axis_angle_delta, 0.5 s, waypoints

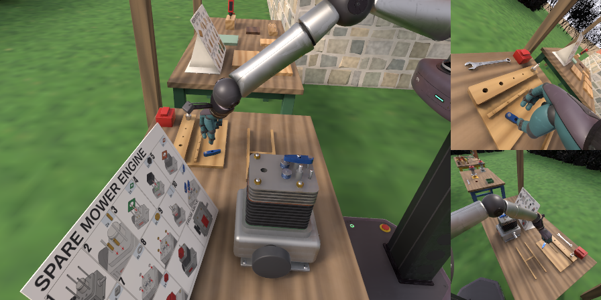R 740 -29 83, -1 0 -100, 43 -90 0, 24, tips 15 27 124, 24 66 125, 6 67 126, -10 40 66, -21 39 59. Base. Camera 649 786 628, 4 -81 -59, -100 -6 3

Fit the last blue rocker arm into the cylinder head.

position: -0.1 -0.1 -5.7; rotation: -0.10 -0.90 -0.42 1.0; gripper: 2.4; thumb: 0.0 0.0 0.0; middle: 0.0 0.0 0.0; ring: 0.0 0.0 0.0; little: 0.0 0.0 0.0
base: 0.0 0.0 0.0
